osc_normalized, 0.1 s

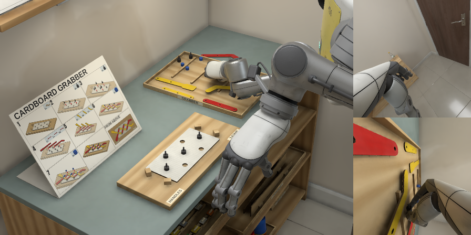R 404 -616 20, -20 -74 -64, 96 -29 4, 2, tips 16 37 134, 17 63 135, 7 47 75, -11 43 66. L 325 507 480, 0 -1 -100, -64 -76 1, 104, tips 9 10 133, 25 -112 135, 6 -113 135, -11 -113 131. Base. Camera 345 1254 1159, 10 -81 -58, -99 -10 -4

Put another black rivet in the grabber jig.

[0.000, 0.000, 0.000, 0.000, 0.000, 0.000, 1.00, 0.000, 0.000, 0.000, 0.000, 0.000, 0.000, 0.000, 0.001, -0.006, 0.000, 0.003, -0.006, 0.000, 0.000, 0.000, 0.000, 0.000, 0.000, -1.00, 0.000, 0.000, 0.000, 0.000, 0.000, 0.000, 0.000, 0.000, 0.000, 0.000, 0.000, 0.000, 0.000, 0.000, 0.000]
